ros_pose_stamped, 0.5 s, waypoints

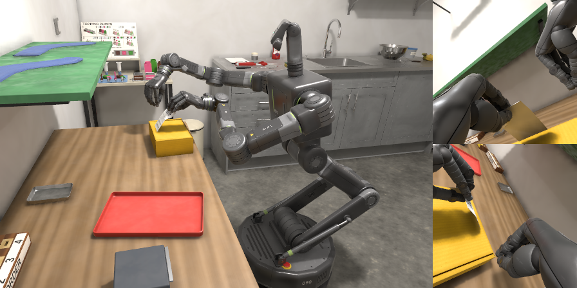R 628 -228 153, 11 11 -99, 67 73 16, 0, tips 13 40 124, 22 49 125, 4 50 125, -13 50 122, -28 53 109. L 574 -104 166, 85 5 -53, -52 -12 -84, 0, tips 14 -43 124, 19 -52 126, 4 -54 125, -12 -47 120, -27 -49 110. Base. Camera 683 1194 595, -21 -88 -42, -97 23 2
right_pose: {position: {x: 0.6275, y: -0.2276, z: 0.1526}, orientation: {x: 0.362, y: 0.929, z: 0.073, w: 0.028}}
right_gripper: {position: 0.0000}
right_thumb: {thumb_x: 0.0135, thumb_y: 0.0401, thumb_z: 0.1237}
right_index: {index_x: 0.0217, index_y: 0.0487, index_z: 0.1251}
right_middle: {middle_x: 0.0037, middle_y: 0.0497, middle_z: 0.1248}
right_ring: {ring_x: -0.0128, ring_y: 0.0504, ring_z: 0.1220}
right_little: {little_x: -0.0276, little_y: 0.0527, little_z: 0.1093}
left_pose: {position: {x: 0.5737, y: -0.1036, z: 0.1655}, orientation: {x: -0.663, y: 0.571, z: -0.349, w: 0.336}}
left_gripper: {position: 0.0000}
left_thumb: {thumb_x: 0.0141, thumb_y: -0.0427, thumb_z: 0.1235}
left_index: {index_x: 0.0193, index_y: -0.0517, index_z: 0.1258}
left_middle: {middle_x: 0.0038, middle_y: -0.0536, middle_z: 0.1250}
left_ring: {ring_x: -0.0119, ring_y: -0.0466, ring_z: 0.1197}
left_little: {little_x: -0.0272, little_y: -0.0494, little_z: 0.1096}
base: {forward: 0.0000, left: 0.0000, turn_left: 0.000}

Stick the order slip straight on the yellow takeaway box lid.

right_pose: {position: {x: 0.6271, y: -0.2256, z: 0.1526}, orientation: {x: 0.362, y: 0.929, z: 0.072, w: 0.029}}
right_thumb: {thumb_x: 0.0148, thumb_y: 0.0440, thumb_z: 0.1223}
right_index: {index_x: 0.0211, index_y: 0.0497, index_z: 0.1250}
right_middle: {middle_x: 0.0038, middle_y: 0.0499, middle_z: 0.1254}
right_little: {little_x: -0.0275, little_y: 0.0527, little_z: 0.1093}
left_pose: {position: {x: 0.5480, y: -0.1054, z: 0.1330}, orientation: {x: -0.663, y: 0.571, z: -0.348, w: 0.337}}
left_thumb: {thumb_x: 0.0181, thumb_y: -0.0627, thumb_z: 0.1155}
left_index: {index_x: 0.0195, index_y: -0.0340, index_z: 0.1179}
left_middle: {middle_x: 0.0045, middle_y: -0.0465, middle_z: 0.1214}
left_ring: {ring_x: -0.0119, ring_y: -0.0459, ring_z: 0.1199}
left_little: {little_x: -0.0271, little_y: -0.0493, little_z: 0.1096}
base: {forward: -0.0001, left: -0.0003, turn_left: 0.000}
